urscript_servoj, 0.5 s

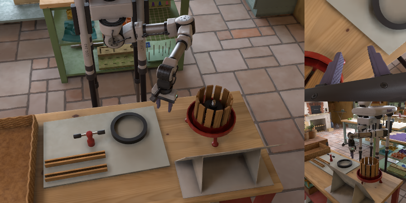R joints -85 99 84 117 80 91 2, 626 190 185, 0 0 -100, -56 -83 0, 46. Torso joints 676. Base. Camera 1698 -50 1439, -66 11 -74, 16 99 0
servoj([-1.4899, 1.7303, 1.4724, 2.0421, 1.3876, 1.5883, 0.0346])
rq_move(148)
set_torso([0.676])
set_base([0.000, 0.000, 0.0000])

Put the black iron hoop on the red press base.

servoj([-1.2781, 1.6142, 1.6610, 2.1097, 1.5765, 1.4682, -0.1855])
set_torso([0.678])
set_base([0.000, 0.000, 0.0001])
